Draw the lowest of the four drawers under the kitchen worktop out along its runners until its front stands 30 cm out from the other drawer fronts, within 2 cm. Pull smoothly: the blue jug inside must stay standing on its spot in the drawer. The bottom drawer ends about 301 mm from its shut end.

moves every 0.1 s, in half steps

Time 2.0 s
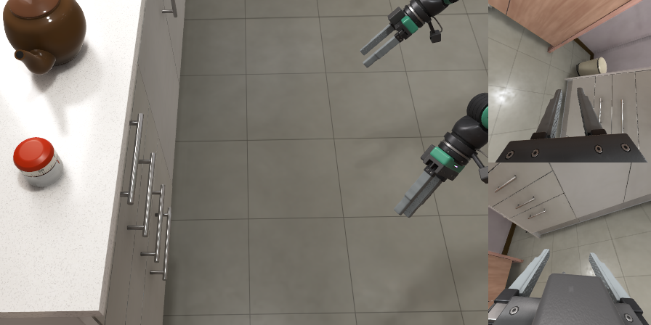C558 R572750483430567475511545589080e660671515 L574737366443565449435427479030e662671414

hold
hold
hold
R500504500 L498502500
R500512500e500510500 L500510500e500510500
R500522500e500522500 L500522500e500522500
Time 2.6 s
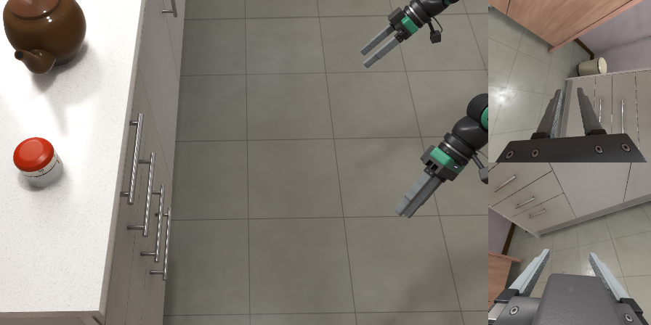C558 R572751483430567475511545589080e660671515 L574738366443565449435427479030e661671415

R500534500e502536500 L500536500e502536500
R500546500e500546500 L500546500e500546500
R500556500e496552498 L500556500e498552498
R500560500e494554498 L500560500e498554498
R500560500e496554498 L500560500e498554498
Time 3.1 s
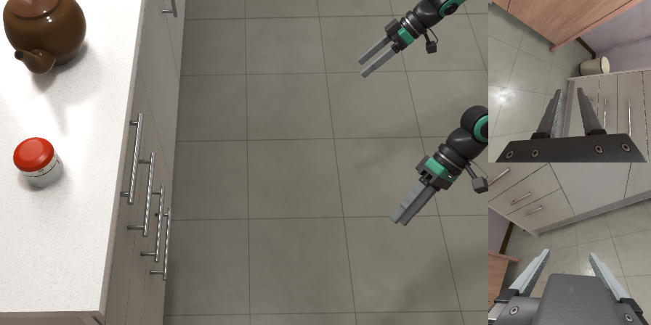C558 R572761483430567475511545589080e660681515 L574748366443565449436427479030e661680414

R500556500e498554498 L500556500e500554500
R500554500e500554500 L500554500e500554500
R500552500e500554500 L500552500e500552500
R500554500e500552500 L500554500e500552500
R500550500e500552500 L500552500e502552500
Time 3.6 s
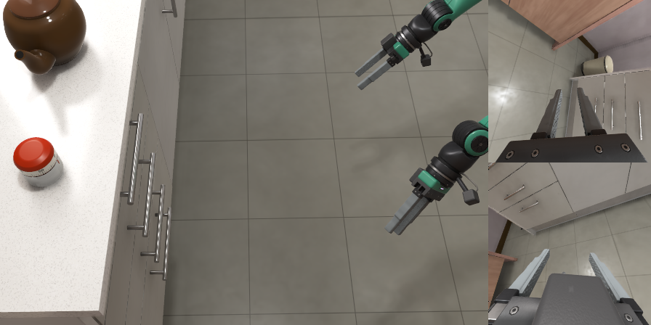C558 R572773483430567475511545589080e659692515 L574760366443565449435427479030e661692414

R500552500e500552500 L500552500e502552500
R500552500e500552500 L500552500e502552500
R500554500e498552498 L500554502e500552500
R500550500e500552500 L500550502e502550500
R500550500e500550500 L500550500e502550500
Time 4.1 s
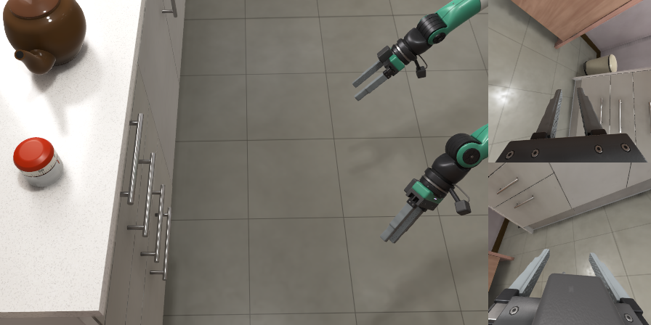C558 R572784483430567475511545589080e659704515 L574772366443565449435427479030e661703414

R500550500e502550500 L500548500e502550500
R500552500e500552500 L500552500e500552500
R500552500e500552500 L500552500e500552500
R500552500e500552500 L500552500e500552500
R500550500e500552500 L500552500e500552500
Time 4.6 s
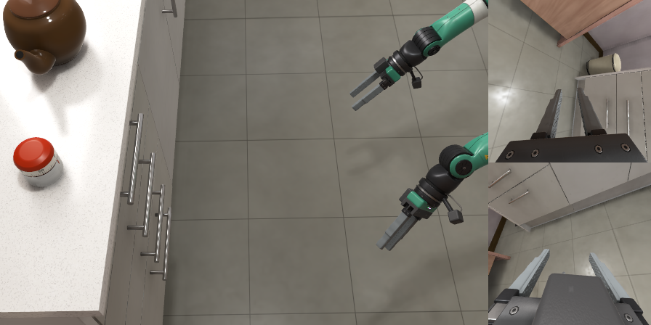C558 R572794483430567475511545589080e659715515 L574782366443565449435427479030e661714414

R500550500e502552500 L500550500e502552500
R500542500e506550502 L500544500e504552502
R500532500e508544502 L500532500e506544502
R500520500e506528502 L502520500e504528502
L500508500
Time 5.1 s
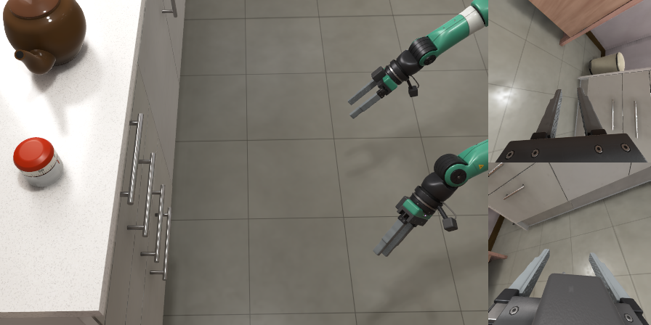C558 R572804483430567475511545589080e661725515 L574791366443565449435427479030e662725415

hold
hold
hold
hold
B502501499
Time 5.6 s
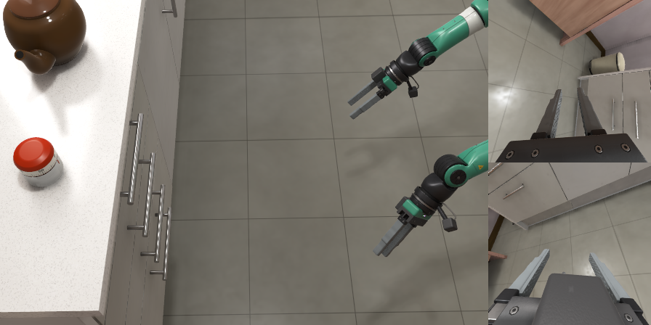C558 R572804483430567475511545589080e660725515 L574791366443565449435427479030e662725415

B510502495
B520505489
B532507483
B542509478
B550511474
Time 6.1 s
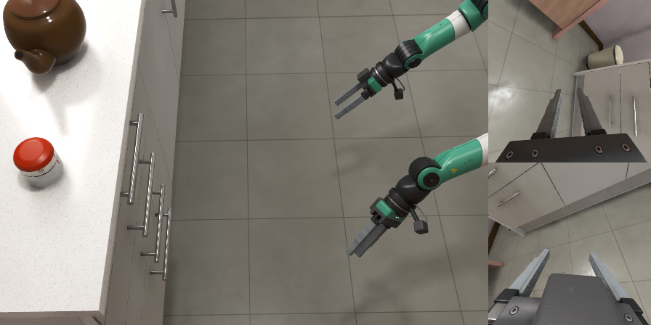C558 R559804483429567479516545588080e651725511 L555791366440565452434427483030e647725411

B556513471
B561514468
B565514466
B567514465
B567514465
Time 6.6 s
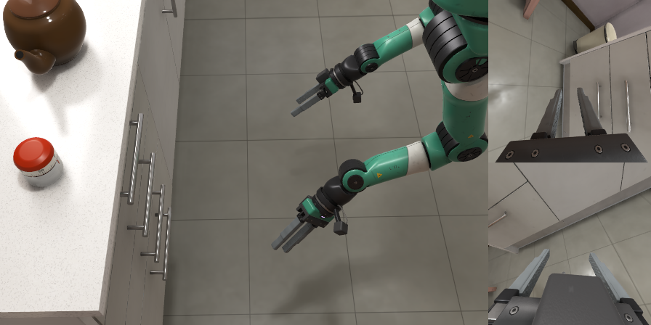C558 R528804486427567488526545585080e624725503 L510791370435565460433427491030e609725404

B564513466
R502500500 B559513469
B553512472
B546510476
B538508480
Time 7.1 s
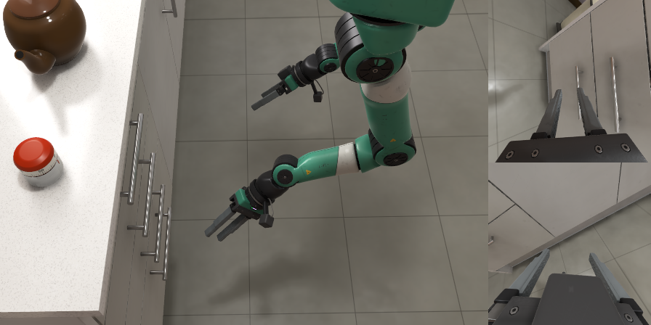C558 R504804491426567495535545582080e599725499 L475791378431565466432427497030e573725402

B528506485
B517504491
hold
hold
hold
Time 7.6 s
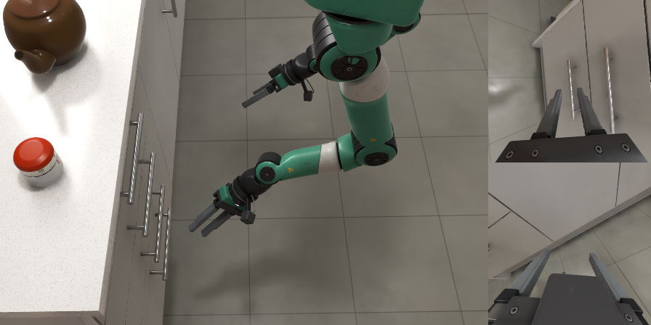C558 R498804494426567497537545581080e592725498 L465792381431565468432427499030e563725402

hold
hold
hold
hold
hold
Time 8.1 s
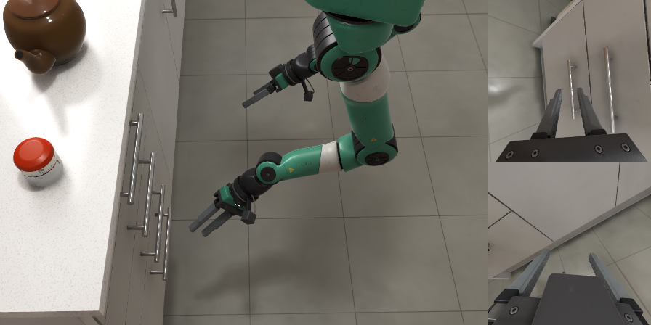C558 R498804494426567497537545581080e592725498 L465792381431565468432427499030e563725402

hold
hold
hold
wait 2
L484514499
L464532500
